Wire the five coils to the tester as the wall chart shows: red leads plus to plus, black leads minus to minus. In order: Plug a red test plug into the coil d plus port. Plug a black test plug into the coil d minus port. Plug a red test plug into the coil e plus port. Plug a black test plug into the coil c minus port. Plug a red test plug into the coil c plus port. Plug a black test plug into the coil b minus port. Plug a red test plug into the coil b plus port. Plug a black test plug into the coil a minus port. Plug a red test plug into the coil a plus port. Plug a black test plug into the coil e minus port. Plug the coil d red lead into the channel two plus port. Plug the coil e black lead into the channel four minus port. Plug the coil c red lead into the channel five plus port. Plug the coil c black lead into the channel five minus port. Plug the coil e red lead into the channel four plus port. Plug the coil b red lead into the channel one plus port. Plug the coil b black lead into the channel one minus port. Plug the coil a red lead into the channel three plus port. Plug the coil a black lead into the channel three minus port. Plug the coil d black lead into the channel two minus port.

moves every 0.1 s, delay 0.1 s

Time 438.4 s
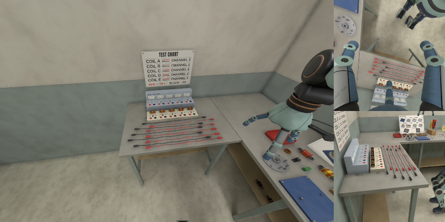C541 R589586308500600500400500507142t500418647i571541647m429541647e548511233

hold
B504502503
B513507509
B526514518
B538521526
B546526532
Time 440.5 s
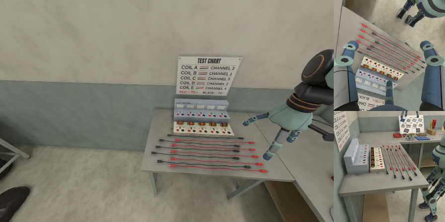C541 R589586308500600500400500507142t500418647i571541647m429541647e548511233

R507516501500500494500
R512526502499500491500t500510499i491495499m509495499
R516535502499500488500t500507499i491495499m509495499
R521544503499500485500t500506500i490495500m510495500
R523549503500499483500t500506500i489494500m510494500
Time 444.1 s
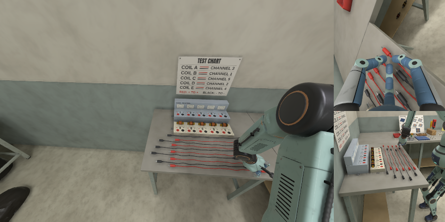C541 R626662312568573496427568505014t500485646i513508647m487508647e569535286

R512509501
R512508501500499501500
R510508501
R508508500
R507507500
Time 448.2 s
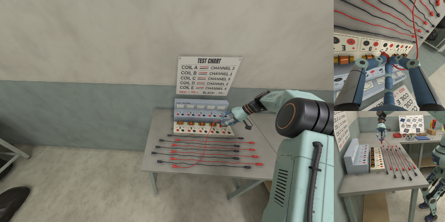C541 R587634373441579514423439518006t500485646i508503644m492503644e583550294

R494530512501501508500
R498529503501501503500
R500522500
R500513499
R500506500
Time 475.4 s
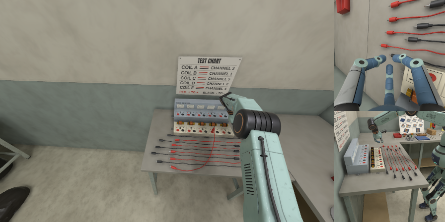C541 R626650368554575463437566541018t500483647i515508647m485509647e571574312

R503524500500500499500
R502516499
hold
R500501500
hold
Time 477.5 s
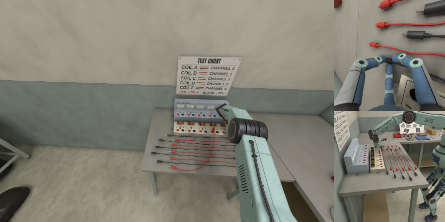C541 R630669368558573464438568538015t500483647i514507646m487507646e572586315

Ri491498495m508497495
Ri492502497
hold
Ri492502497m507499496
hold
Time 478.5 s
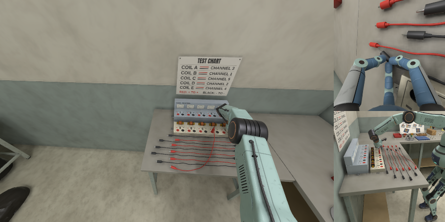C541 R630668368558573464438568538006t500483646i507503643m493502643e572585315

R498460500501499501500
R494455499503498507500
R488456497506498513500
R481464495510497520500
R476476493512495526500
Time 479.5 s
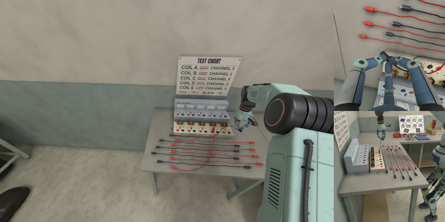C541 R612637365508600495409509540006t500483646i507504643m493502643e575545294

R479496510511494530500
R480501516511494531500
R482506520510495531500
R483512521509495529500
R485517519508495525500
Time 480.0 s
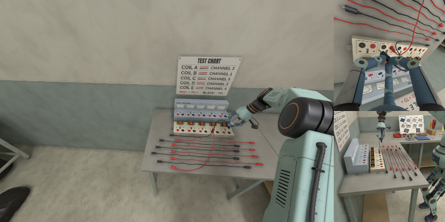C541 R599635372454588513416453526006t500483646i507504643m493502643e585551294

R490525512505497517500
R496531505503499509500
R499528502
R500521500
R500512500500500500500
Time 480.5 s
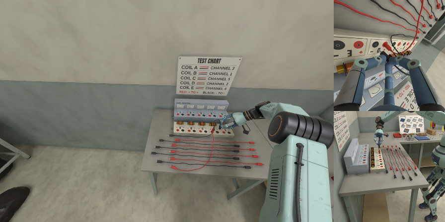C541 R594647377433572517430431517006t500483646i507504643m493502643e592567301

hold
hold
hold
hold
R498503501501500502500
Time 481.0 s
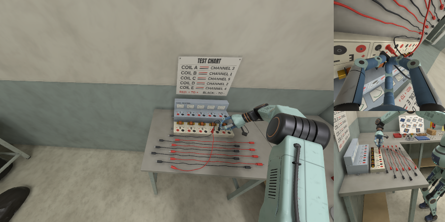C541 R594650377433572517430431517006t500483646i507504643m493502643e593569301

R496506501502500504500
R497508501502500504500
R499507501
R500506500
R500505500
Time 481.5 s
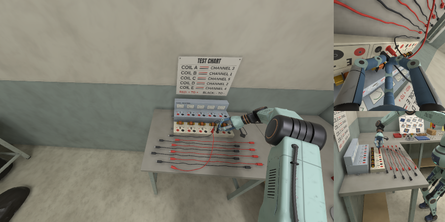C541 R593653378430569518433427516006t500483646i507504643m493502643e594572302

R502504499
R505505499
hold
hold
hold
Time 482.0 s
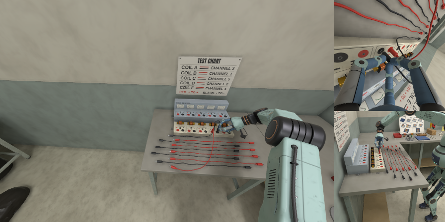C541 R594655378429568519433427516008t500483646i507507643m492504643e595573302

R501505500
R502508500
R502510500i493496496
R501511500
R500513500i493494496m509494494
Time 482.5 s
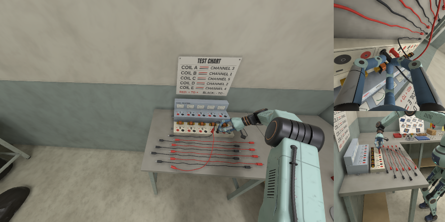C541 R595656378429568519434427515010t500483646i507509644m492506644e595574303

R500514500
R499514500
R499514501
hold
hold
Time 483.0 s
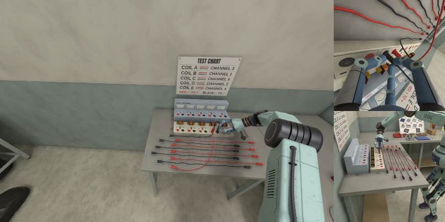C541 R596658378429567519434426515017t500483647i511514646m490512644e596576303

hold
hold
R498507501
R500502500t500498501i489496495m509500496
Ri489497495m508502497
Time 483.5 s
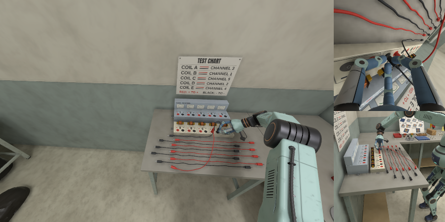C541 R596660377429568519434427516008t500484646i511508645m492500642e596577303

R501503501t500497501i492498496m499505502
Rm494505504
Rt500496502m492505505
Rt500495502i493496496m491504505
hold
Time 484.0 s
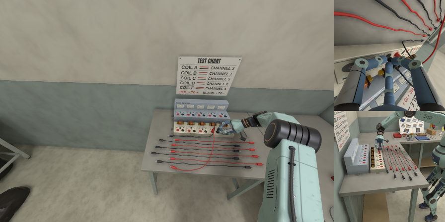C541 R596660377429568518433427516006t500486645i509509645m494502641e596577303

hold
hold
R500498502t500496501i495497497m497503502
R500495502t500499501i498499499m499501501
R500493501t500500499i501501500m500501500
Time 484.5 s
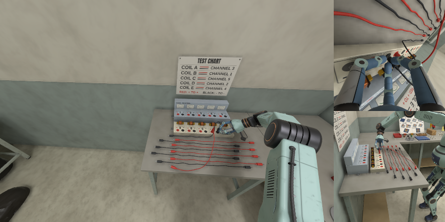C541 R596660377429568518433427516008t500484646i509507644m491502642e596577303

R499492501t500499499i502504500m499501499
R498492501
R498494500i501502500
R497495500
R496495500499500501500i502500501m498502502
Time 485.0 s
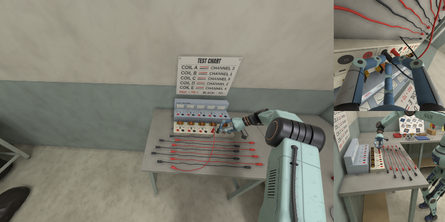C541 R596656377430569519433427516013t500482645i511510644m490503642e596574302

R495496500t500499501i504500501m496504503
R496497500i504500502m495505504
R498498500t500499501i504501501m496504503
Rm497503502
Rt500499500m498502501
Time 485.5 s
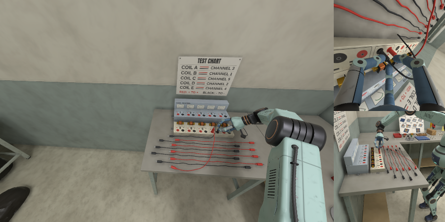C541 R594654377429568518434427516020t500481646i516510646m485508646e595573302

hold
hold
hold
R500502500t500504500i497498500m503499500
R500503500t500507497i492495496m509495496
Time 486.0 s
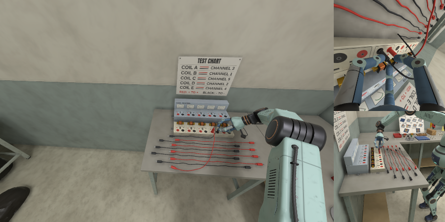C541 R594654377429568518434427516023t500480646i517510646m483509646e595573302

Rt500503500i498498500m502499500
Rt500507497i491494495m510494495
Ri494496497m507496496
Rt500503499i497498499m504498498
Rm501500500
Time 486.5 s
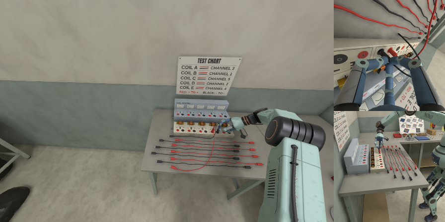C541 R594655377429568518434427516004t500488644i509505643m492504643e595573302

Ri489494496m511494495
Ri485492489m515492489
hold
Ri487496490m514495489
hold
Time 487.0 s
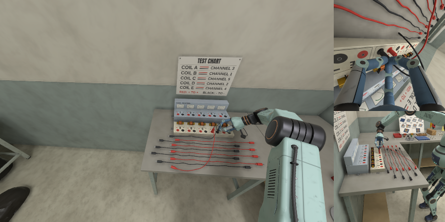C541 R594654377429568518434427516002t500487644i508501642m493501642e595573302

Ri486498492
hold
hold
hold
hold
R500504500
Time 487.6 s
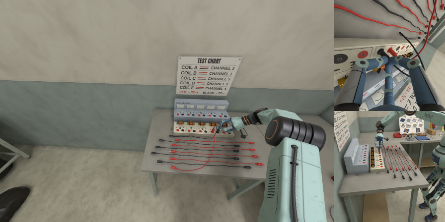C541 R594655377429568518434427516002t500488644i508502642m493502642e595573302

R501508500
R501510500
R501511500
R501513500i487494492m515492489
R501513500
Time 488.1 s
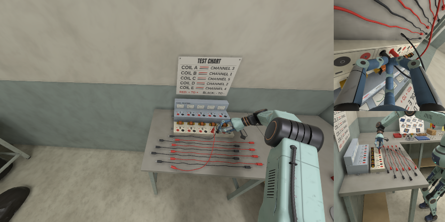C541 R595657377429568518434426516003t500489644i507505642m493505642e595575303

R500511500i487494492m515492490
R500512500
hold
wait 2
R497507501t500498501i505498502m495499502
R496503501t500502500i500496500m500496500
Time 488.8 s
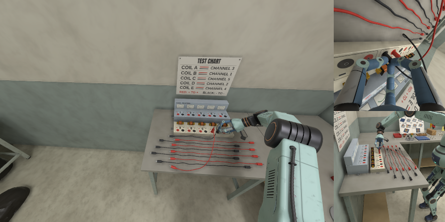C541 R595658378429567519434426516006t500488644i507509643m493508643e596576303

R495500501t500505498i497494498m503494498
R495496501t500501500i499498500m502497500
R497496500t500494502i504503503m496503503
R498497500t500494503i506504504m495504504
Rt500495503i506504504m495505504
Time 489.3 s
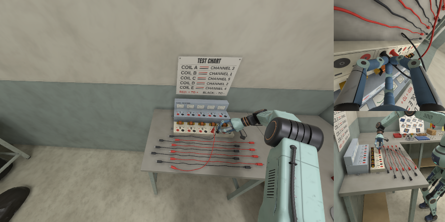C541 R594657377429568518434427516007t500488645i510505644m490504644e595574302

Rt500497502i502501501m498502501
R500500501t500498501m500500499
Ri499499499m501499499
hold
R500499499t500501500
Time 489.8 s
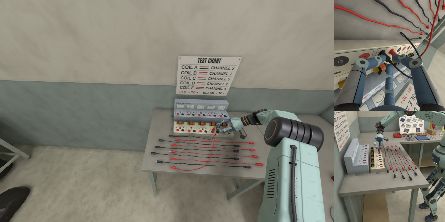C541 R594656377429568518434427516017t500483648i514508647m486508647e595574302

R504492499t500501499
R509484498t500502499
R513477497
R515471496
R515461495499500498500
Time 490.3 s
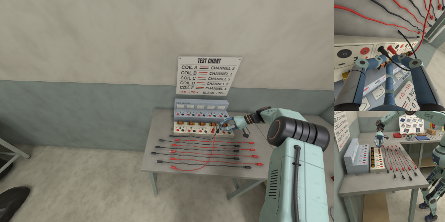C541 R596652377429568518434427516016t500484647i514507646m487508647e596572301

R515457492499499495500
R514468485497498484500
R514485477495497473500
R513495473493496467500
R512500471493495465500
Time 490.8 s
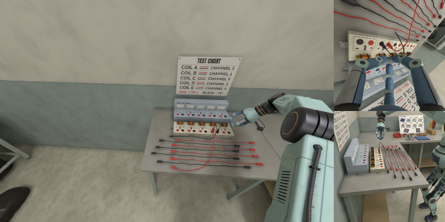C541 R606634369446583514419444518015t500484647i514507646m487508647e591555294

R512503471493496465500
R512506470493496464500
R513510470494496464500
R513514469494496464500
R514520467495496464500
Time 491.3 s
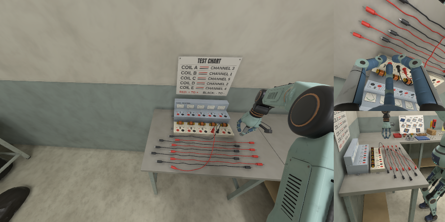C541 R614637353505600500401505515015t500484647i514507646m487508647e575536285

R514525467496495465500
R514531468496496467500
R514535471497496471500
R514536482498497481500
R512534492499498491500
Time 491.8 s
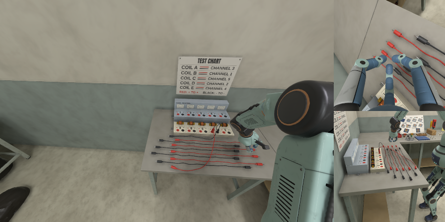C541 R625650336562579495422562506015t500484647i514507646m487508647e567535286

R510529496
R508522498500500499500
R504512499
hold
hold
